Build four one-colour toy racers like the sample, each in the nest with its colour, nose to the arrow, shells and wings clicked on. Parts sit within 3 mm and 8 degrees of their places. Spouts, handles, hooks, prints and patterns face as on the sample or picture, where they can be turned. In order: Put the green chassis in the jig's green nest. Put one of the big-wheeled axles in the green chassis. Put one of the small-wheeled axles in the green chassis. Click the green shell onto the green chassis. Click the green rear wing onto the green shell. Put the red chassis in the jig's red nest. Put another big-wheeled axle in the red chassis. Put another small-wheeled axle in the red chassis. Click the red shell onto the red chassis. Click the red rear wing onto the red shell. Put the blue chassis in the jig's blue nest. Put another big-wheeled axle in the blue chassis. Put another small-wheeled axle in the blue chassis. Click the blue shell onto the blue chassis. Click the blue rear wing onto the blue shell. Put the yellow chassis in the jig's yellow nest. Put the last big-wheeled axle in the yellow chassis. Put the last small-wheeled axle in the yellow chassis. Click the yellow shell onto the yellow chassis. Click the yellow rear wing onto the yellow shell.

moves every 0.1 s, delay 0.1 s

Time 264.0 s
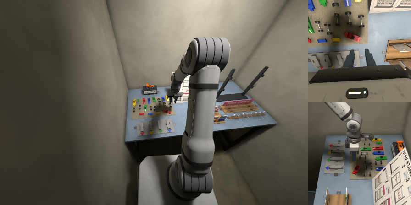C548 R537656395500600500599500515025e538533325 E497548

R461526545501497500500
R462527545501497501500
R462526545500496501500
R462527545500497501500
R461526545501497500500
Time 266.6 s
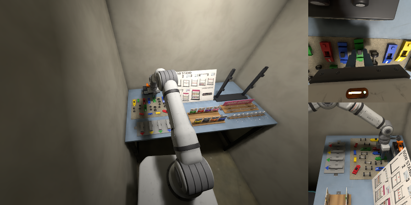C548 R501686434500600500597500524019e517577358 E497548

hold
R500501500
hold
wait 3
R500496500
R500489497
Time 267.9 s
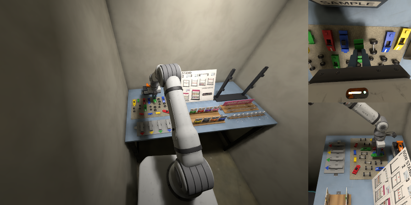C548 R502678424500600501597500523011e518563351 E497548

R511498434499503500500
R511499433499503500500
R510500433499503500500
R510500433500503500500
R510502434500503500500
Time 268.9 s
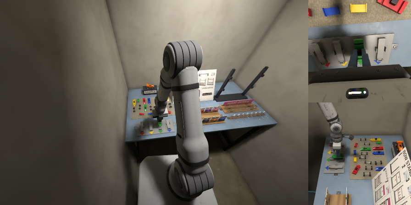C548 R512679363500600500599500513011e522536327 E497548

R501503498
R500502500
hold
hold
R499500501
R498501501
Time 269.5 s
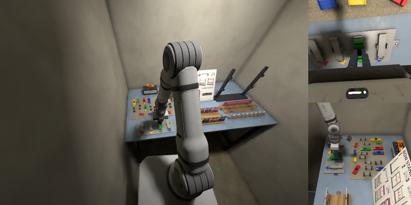C548 R512681361500600500599500513011e521536327 E497548

R498501501498500499500
R499501501496500499500
R500502501496500500500
R500504501498500500500
R500504501
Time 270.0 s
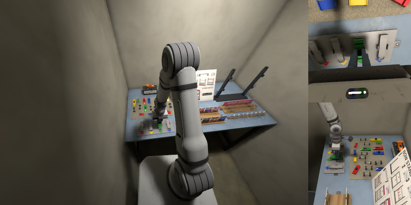C548 R512681361500600496599500513011e521537328 E497548

R500503501501500500500
R500502500503500500500
R500502500504500501500
R500501500503500501500
hold
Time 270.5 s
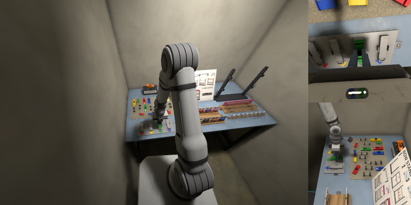C548 R512683361500600499599500513011e521538329 E497548

R500500500
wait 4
R500501500
hold
hold
R500501500500500500510
R500501500500500500508
hold
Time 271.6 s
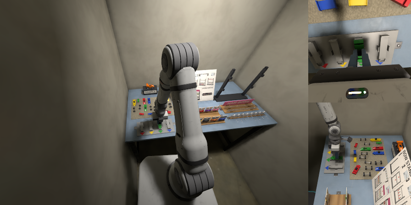C548 R512683361500600500599500512011e521538329 E497548

hold
R500497500
R500493500
R500487502500502500500
R501482505500505500500
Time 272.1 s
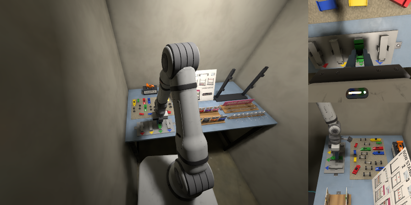C548 R512682361500600500599500512019e521537328 E497548

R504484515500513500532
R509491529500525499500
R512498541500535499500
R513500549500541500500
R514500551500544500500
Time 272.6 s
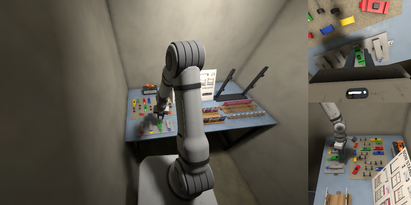C548 R515677372500600500598500481029e524536328 E497548

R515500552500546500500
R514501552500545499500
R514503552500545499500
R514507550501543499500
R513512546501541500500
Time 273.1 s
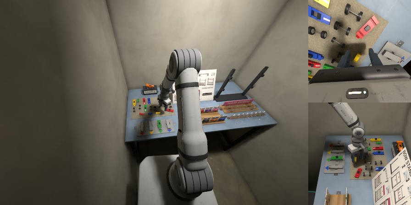C548 R522677398500600499555499417051e529546340 E497548

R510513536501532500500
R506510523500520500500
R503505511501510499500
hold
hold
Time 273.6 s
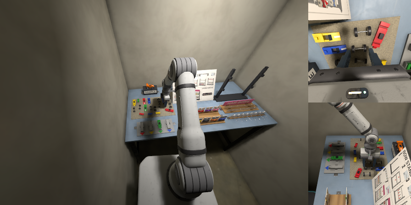C548 R527682414500600500510500401051e531557349 E497548

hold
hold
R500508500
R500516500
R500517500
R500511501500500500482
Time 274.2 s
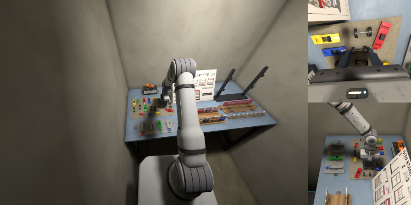C548 R527685414500600500510500400051e531559350 E497548

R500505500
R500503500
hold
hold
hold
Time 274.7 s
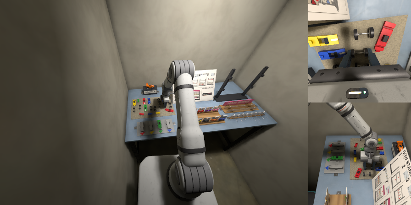C548 R527688415500600500510500400043e531561352 E497548

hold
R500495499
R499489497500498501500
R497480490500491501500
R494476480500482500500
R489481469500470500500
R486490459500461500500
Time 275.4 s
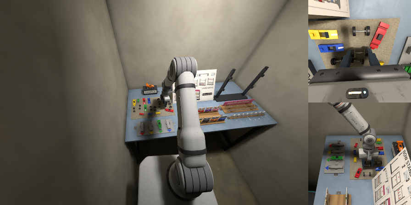C548 R525682411500600500522500402043e531555347 E497548

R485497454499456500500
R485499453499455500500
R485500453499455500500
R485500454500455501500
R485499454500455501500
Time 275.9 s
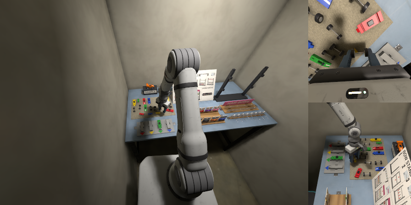C548 R518679388500600500582500443043e526544337 E497548

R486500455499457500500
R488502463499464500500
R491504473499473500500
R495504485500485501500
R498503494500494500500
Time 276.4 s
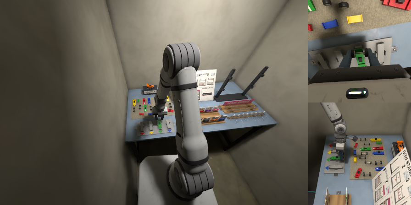C548 R512680369500600500600500507043e521538329 E497548

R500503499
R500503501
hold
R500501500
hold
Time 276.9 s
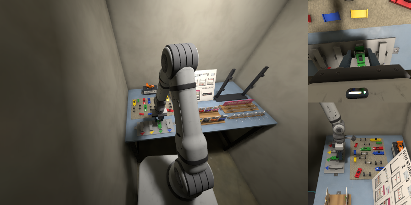C548 R511682367500600500599500512043e521538330 E497548

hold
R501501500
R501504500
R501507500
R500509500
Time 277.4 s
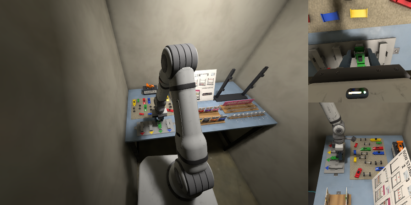C548 R511683367500600500599500512043e520539330 E497548

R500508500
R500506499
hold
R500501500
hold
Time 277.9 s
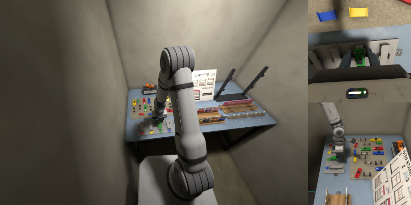C548 R511686367500600500599500512043e520541333 E497548

R500500500
R500500500500500500510
R500500500500500500508
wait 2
R500499500
R500495500
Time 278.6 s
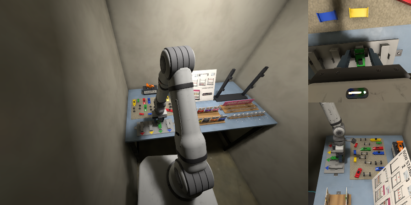C548 R511686367500600500599500512051e520541333 E497548

R500490500
R500483499
R499479501500498500500
R497484507500492501500
R493493514500483501500
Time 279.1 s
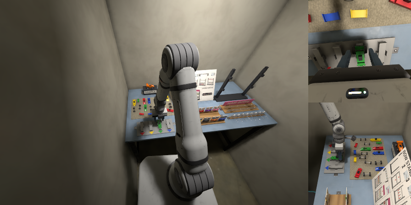C548 R511680367500600500599500513051e521537329 E497548

R489500523500473500500
R486501530500465500500
R485500533500461500500
R484500533500460501500
R484500533500460501500
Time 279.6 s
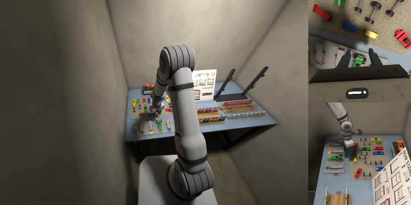C548 R506678379500600500582500558051e519541332 E497548

R484500533500460500500
R485501534501460500500
R484502533501460501500
R485505531500463501500
R487508527500467500500
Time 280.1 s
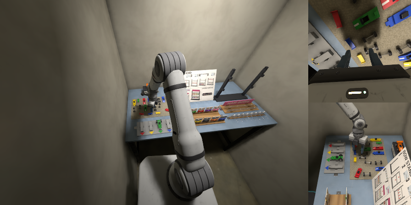C548 R498679396500600500525500597051e515549339 E497548

R491509519500477500500
R495506510501487500500
R499502504501495501500
hold
R500500500500500500500
